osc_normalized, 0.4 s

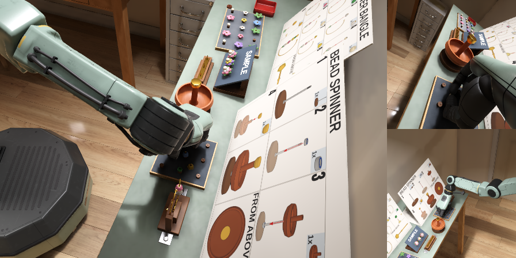R 674 -212 12, 0 0 -100, 51 86 0, 0, tips 22 44 128, 25 67 131, 8 53 83, -13 49 74. Camera 641 -599 598, 9 60 -80, 100 -4 8

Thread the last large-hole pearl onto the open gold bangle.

[-0.001, 0.004, 0.149, 0.000, 0.000, 0.000, 1.00, 0.000, 0.000, 0.000, -0.003, -0.006, -0.002, 0.000, 0.001, -0.024, 0.000, 0.009, -0.026]
